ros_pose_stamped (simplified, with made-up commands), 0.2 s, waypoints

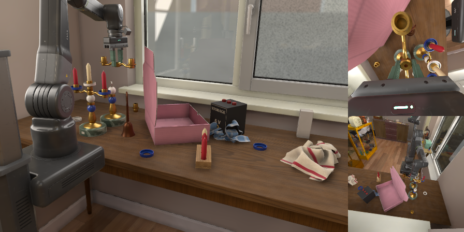R 514 47 1181, -1 -3 -100, -98 20 0, 31. Base. Camera -624 -757 1373, 87 39 -31, 41 -91 2
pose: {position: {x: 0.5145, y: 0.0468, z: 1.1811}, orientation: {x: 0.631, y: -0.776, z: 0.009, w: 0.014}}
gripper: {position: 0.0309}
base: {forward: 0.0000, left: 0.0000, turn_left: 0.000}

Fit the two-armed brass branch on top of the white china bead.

pose: {position: {x: 0.5435, y: 0.1173, z: 1.1236}, orientation: {x: 0.727, y: -0.686, z: 0.002, w: 0.003}}
gripper: {position: 0.0003}
base: {forward: 0.0000, left: 0.0005, turn_left: 0.000}
